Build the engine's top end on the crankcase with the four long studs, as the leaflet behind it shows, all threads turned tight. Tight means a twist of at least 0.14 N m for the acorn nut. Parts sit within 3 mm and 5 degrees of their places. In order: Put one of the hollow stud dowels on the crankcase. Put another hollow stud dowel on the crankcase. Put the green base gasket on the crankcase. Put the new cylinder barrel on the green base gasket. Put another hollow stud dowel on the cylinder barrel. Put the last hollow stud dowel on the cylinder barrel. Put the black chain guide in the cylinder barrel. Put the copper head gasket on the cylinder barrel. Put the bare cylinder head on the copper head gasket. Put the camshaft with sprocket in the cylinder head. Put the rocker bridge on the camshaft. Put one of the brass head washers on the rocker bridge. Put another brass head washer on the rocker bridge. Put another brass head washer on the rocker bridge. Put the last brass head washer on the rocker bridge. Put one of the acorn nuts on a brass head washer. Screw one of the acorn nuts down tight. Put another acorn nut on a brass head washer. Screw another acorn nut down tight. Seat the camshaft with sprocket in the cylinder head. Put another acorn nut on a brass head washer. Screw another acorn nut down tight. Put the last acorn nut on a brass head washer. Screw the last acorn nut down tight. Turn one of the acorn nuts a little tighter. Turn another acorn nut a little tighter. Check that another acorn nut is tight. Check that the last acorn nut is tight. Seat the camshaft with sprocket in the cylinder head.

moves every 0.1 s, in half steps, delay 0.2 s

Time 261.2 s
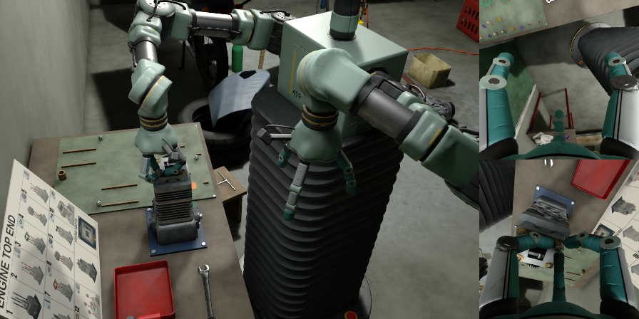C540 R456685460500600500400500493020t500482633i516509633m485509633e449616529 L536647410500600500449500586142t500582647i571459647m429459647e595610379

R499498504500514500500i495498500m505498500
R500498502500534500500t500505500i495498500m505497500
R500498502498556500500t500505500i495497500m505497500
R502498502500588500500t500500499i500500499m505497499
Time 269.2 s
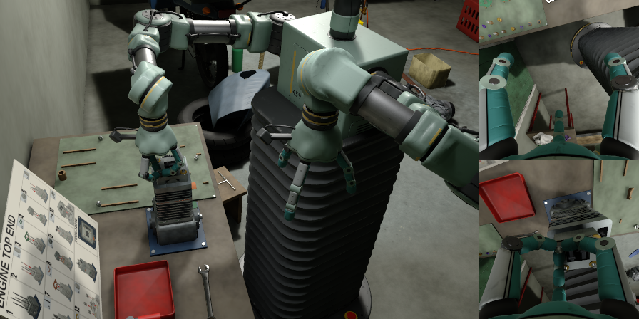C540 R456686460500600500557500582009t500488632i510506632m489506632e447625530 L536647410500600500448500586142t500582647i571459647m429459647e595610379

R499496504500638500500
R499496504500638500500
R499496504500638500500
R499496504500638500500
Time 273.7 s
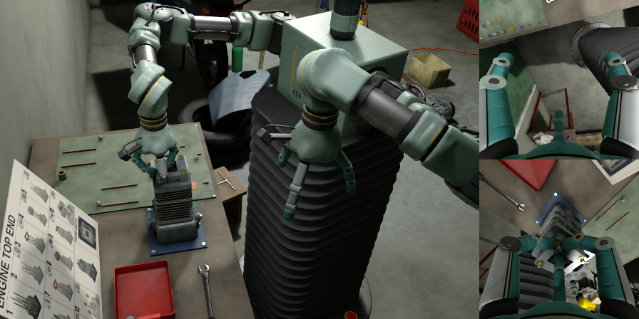C540 R456686460500600500463500593011t500485633i511506633m488507633e448620530 L536647410500600500449500586142t500582647i571459647m429459647e595610379

R502496502498532500500t500518486i479487478
R502496502498550500500i479486478
R501496504500558500500
R501496504500560500500
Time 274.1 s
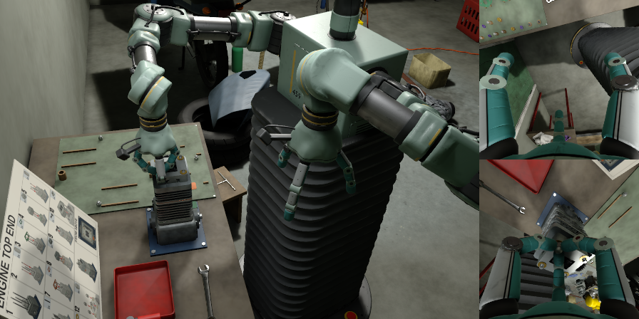C540 R456686460500600500474500597008t500488632i509506632m489506632e448621530 L536647410500600500449500586142t500582647i571459647m429459647e595610379

R502496502500562500500
R502496502500562500500
R502496502500560500500
R502496502500560500500
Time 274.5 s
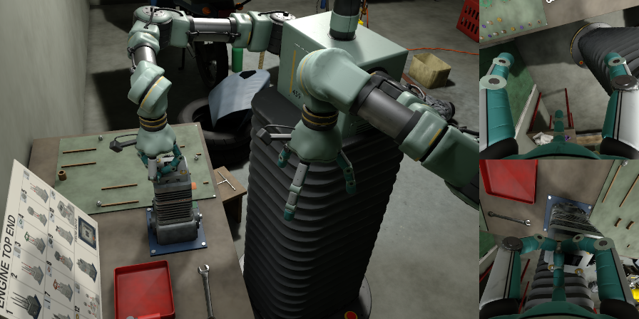C540 R456686460500600500512500599008t500488632i509506632m489506632e448622530 L536647410500600500449500586142t500582647i571459647m429459647e595610379

R502496502500560500500i479485477
R502496502500560502500m525487476
R502496502500560502500t500520484i477484473m527485471e498520498
R502496502500562500500t500522482i474483469m529484467
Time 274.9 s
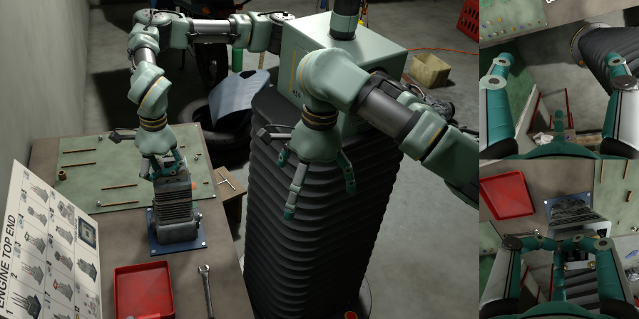C540 R456686460500600500548500588008t500488632i509506632m489506632e448624530 L536647410500600500449500586142t500582647i571459647m429459647e595610379

R500496502500562500500t500524479i473482464m531483462
R500496502500562500500
R502496502500560500500
R502496502500552500500
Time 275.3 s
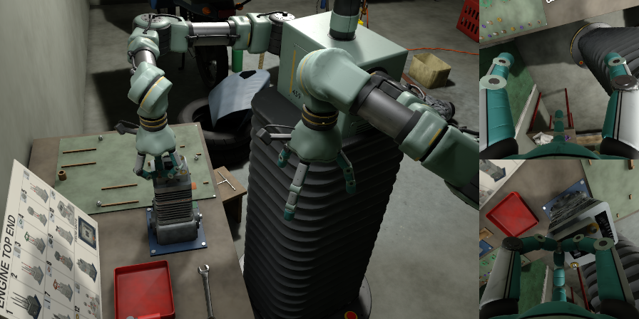C540 R456686460500600500578500563008t500488632i509507632m489506632e447627530 L536647410500600500448500586142t500582647i571459647m429459647e595610379

R502496502500540500500
R502496502500528500500
R499496504500522500500
R502498502500500500500
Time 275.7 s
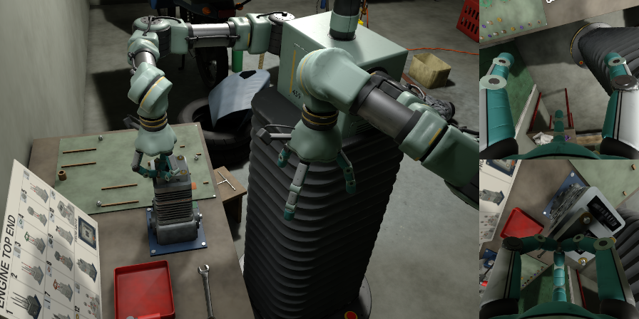C540 R456686460500600500593500537008t500488632i509507632m489506632e447629530 L536647410500600500449500586142t500582647i571459647m429459647e595610379

hold
hold
hold
hold
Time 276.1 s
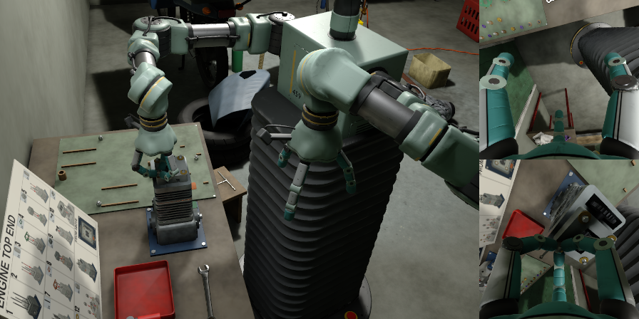C540 R456686460500600500594500535008t500488632i509507632m489506632e447629530 L536647410500600500449500586142t500582647i571459647m429459647e595610379

R502496502t500521481i474482467m530484466
Rt500511492i486490487m516491487
R502494502t500499500i499500500m501500500
R502490502t500498500i501501500m499501500
R502478502t500497500i503502500m497502500
R499466508t500496499i503502499m497502499
R484454530500498500500t500494500i507503500m494503500
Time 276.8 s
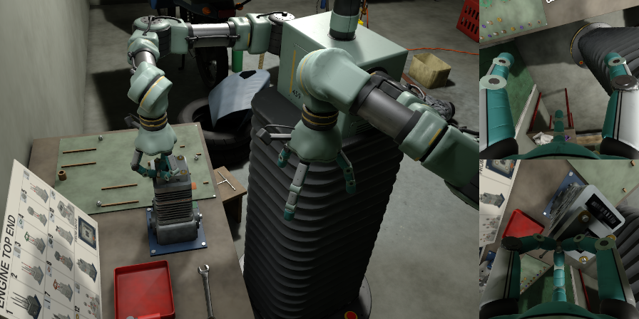C540 R456685460500600500594500535011t500486632i511508633m488507633e447629530 L536647410500600500449500586142t500582647i571459647m429459647e595610379

R467452557500496500500m495503500
R446468590500492500500
R432490611500488500500i502500500
R426512622500486500500
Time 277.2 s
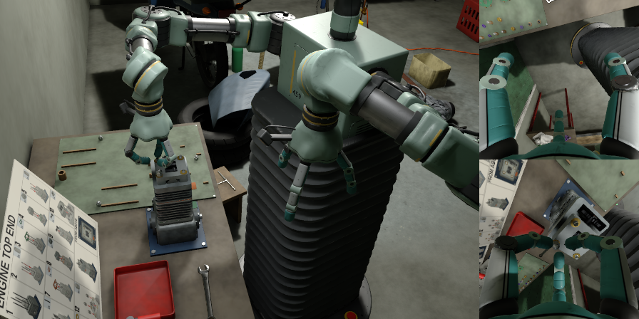C540 R453678465500600500593500537023t500480632i516510633m483510633e446624534 L536647410500600500448500586142t500582647i571459647m429459647e595610379

R424522624500484500500
R426528622500482500500
R426532620500480500500
R427534618500478500500
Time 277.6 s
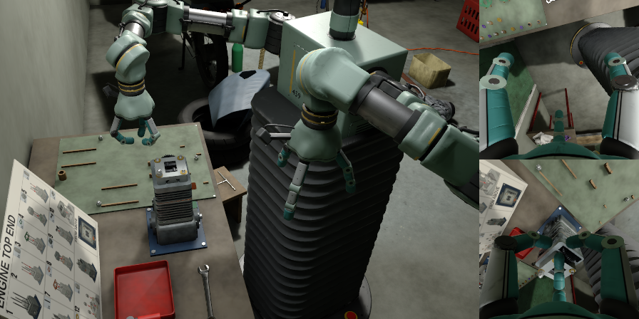C540 R439680487500600500589500545025t500480632i518510632m482510633e443623555 L535647410500600500449500586142t500582647i571459647m429459647e595610379

R427538618500478500500
R427542618500478500500
R429546617500478500500
R429548615502478500500
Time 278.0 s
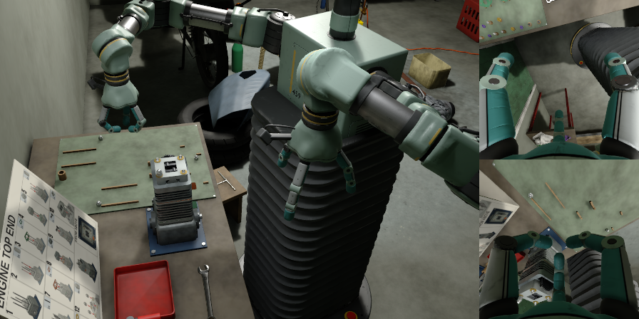C540 R425687508500600500582500557025t500480632i518510632m482510633e443626575 L536647410500600500448500586142t500582647i571459647m429459647e595610379

R429550615502478502500
R430554613500478502500
R432556611500478502500
R434562610500480500500
